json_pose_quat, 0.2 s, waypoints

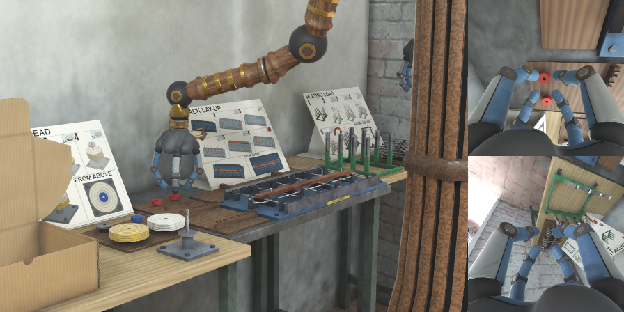R 501 -376 1128, 31 -10 -95, 93 -19 32, 44, tips 0 -32 179, 31 0 178, 0 31 178, -31 0 178. L 586 522 860, 7 4 -100, -45 -89 -7, 46, tips 0 33 179, 33 0 179, 0 -32 179, -32 0 179. Base. Camera -1326 1398 1353, 85 -48 -19, -49 -87 0
{"right": {"position": [0.501, -0.376, 1.128], "rotation": [0.138, 0.767, 0.621, 0.090], "gripper": 0.044, "thumb": [0.000, -0.032, 0.179], "index": [0.031, 0.000, 0.178], "middle": [0.000, 0.031, 0.178], "ring": [-0.031, 0.000, 0.178]}, "left": {"position": [0.586, 0.522, 0.860], "rotation": [0.026, -0.971, 0.234, -0.032], "gripper": 0.046, "thumb": [0.000, 0.033, 0.179], "index": [0.033, 0.000, 0.179], "middle": [0.000, -0.032, 0.179], "ring": [-0.032, 0.000, 0.179]}, "base": [0.000, 0.000, 0.000]}

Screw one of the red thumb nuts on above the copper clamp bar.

{"right": {"position": [0.502, -0.376, 1.128], "rotation": [0.138, 0.767, 0.621, 0.089], "thumb": [0.000, -0.033, 0.178], "index": [0.032, 0.000, 0.179], "middle": [0.000, 0.032, 0.179], "ring": [-0.031, 0.000, 0.179]}, "left": {"position": [0.592, 0.525, 0.845], "rotation": [0.005, -0.972, 0.234, -0.007], "gripper": 0.039, "thumb": [0.000, 0.032, 0.179], "index": [0.032, 0.000, 0.179], "middle": [0.000, -0.031, 0.179], "ring": [-0.031, 0.000, 0.179]}}
